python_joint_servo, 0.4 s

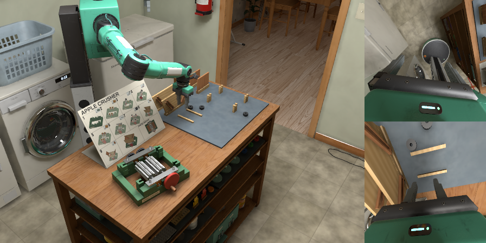R joints 82 78 -110 118 -105 67 6, 430 -423 100, -1 0 -100, 60 -80 0, 44. L joints 109 68 -79 137 -63 104 -107, 352 279 429, -1 0 -100, 0 -100 0, 110. Torso joints 791. Base. Camera 69 -2018 1138, 18 80 -58, 98 -22 0
right.servo_j([1.439, 1.363, -1.921, 2.054, -1.833, 1.172, 0.102])
right.gripper.move(0.044)
left.servo_j([1.903, 1.191, -1.370, 2.387, -1.101, 1.820, -1.874])
left.gripper.move(0.110)
torso.move(0.791)
base.move(0.000, 0.000, 0.000)

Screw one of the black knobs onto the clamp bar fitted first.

right.servo_j([1.402, 1.127, -1.888, 1.948, -1.826, 1.170, 0.197])
left.servo_j([1.905, 1.192, -1.369, 2.389, -1.099, 1.819, -1.871])
